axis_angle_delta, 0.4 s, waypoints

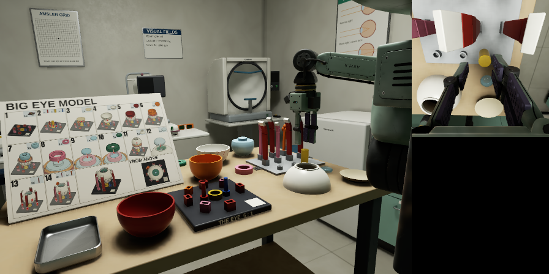R 659 -108 98, 0 0 -100, 19 -98 0, 38. Base. Camera -59 412 282, 95 -25 -20, -26 -96 -4

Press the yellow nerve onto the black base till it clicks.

position: 0.4 -0.6 -0.1; rotation: -0.38 -0.29 -0.88 1.6
base: 0.0 0.0 0.0
